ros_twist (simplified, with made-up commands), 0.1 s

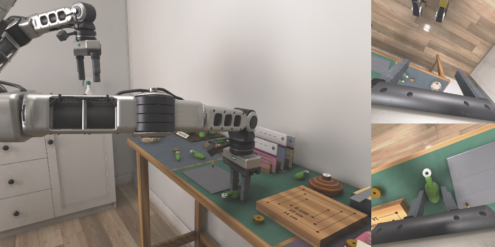R 579 -400 14, 0 0 -100, 31 95 0, 38. L 389 108 317, 0 0 -100, 0 100 0, 110. Base. Camera -8 -815 383, 66 72 -23, 74 -68 0

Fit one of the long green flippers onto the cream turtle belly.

right_twist: {linear: {x: 0.000, y: 0.000, z: 0.003}, angular: {x: 0.00, y: 0.00, z: 0.00}}
right_gripper: {position: 0.020}
left_twist: {linear: {x: 0.000, y: 0.000, z: 0.000}, angular: {x: 0.00, y: 0.00, z: 0.00}}
left_gripper: {position: 0.110}
cmd_vel: {linear: {x: 0.000, y: 0.000}, angular: {z: 0.00}}
